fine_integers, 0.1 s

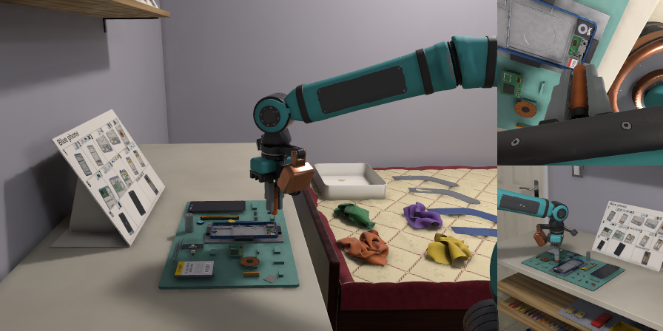R 559 -140 888, 0 -1 -100, -79 -61 0, 15. Base. Camera 538 821 1274, 8 -95 -29, -100 -8 -1
55855,-14013,88850,28173,-13788,87,1494,0,0,0

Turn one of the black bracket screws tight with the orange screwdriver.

55804,-14034,88635,22954,-21463,104,49,-1,12,0
